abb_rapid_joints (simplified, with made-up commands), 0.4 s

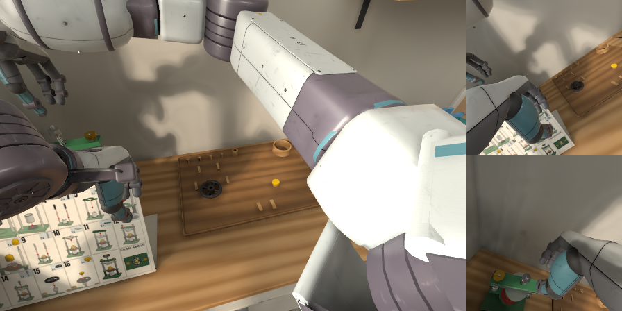R joints 127 34 -88 92 64 -105 101, 828 -154 395, 1 4 -100, 66 -75 -2, 37, tips 21 30 153, 33 86 155, 9 87 154. L joints 96 21 -66 132 53 -96 57, 499 -132 295, 0 0 -100, -76 65 0, 36, tips 22 -30 153, 33 -86 155, 9 -86 154. Torso joints 453. Base. Head -52 42. Camera 182 -64 638, 46 -59 -66, -79 -62 0
T_ROB_R: MoveAbsJ [127.0,33.8,-88.5,92.1,63.9,-104.7,101.4], v10, fine, tool0;
T_ROB_R: g_MoveTo 36.6;
T_ROB_R: Set_thumb [20.7,29.5,153.0];
T_ROB_R: Set_index [33.4,86.4,154.6];
T_ROB_R: Set_middle [9.3,86.7,154.1];
T_ROB_L: MoveAbsJ [96.2,21.3,-65.8,132.3,53.5,-96.1,56.9], v10, fine, tool0;
T_ROB_L: g_MoveTo 35.9;
T_ROB_L: Set_thumb [21.7,-29.6,152.9];
T_ROB_L: Set_index [33.3,-86.2,154.6];
T_ROB_L: Set_middle [9.0,-85.7,154.1];
Set_torso [453.3];
Set_base [0.0,0.0,0.0];
Set_head [-52.0,41.6];

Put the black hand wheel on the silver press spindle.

T_ROB_R: MoveAbsJ [124.7,46.4,-89.8,105.5,62.4,-103.5,103.3], v300, fine, tool0;
T_ROB_R: g_MoveTo 62.9;
T_ROB_R: Set_thumb [21.4,15.0,153.1];
T_ROB_R: Set_index [33.5,100.2,154.6];
T_ROB_R: Set_middle [9.4,100.5,154.1];
T_ROB_L: MoveAbsJ [96.1,21.4,-65.8,132.3,53.5,-96.0,56.8], v10, fine, tool0;
T_ROB_L: g_MoveTo 35.5;
T_ROB_L: Set_thumb [22.3,-29.6,153.0];
T_ROB_L: Set_index [33.3,-86.1,154.6];
T_ROB_L: Set_middle [8.8,-85.6,153.7];
Set_base [0.0,0.1,0.0];
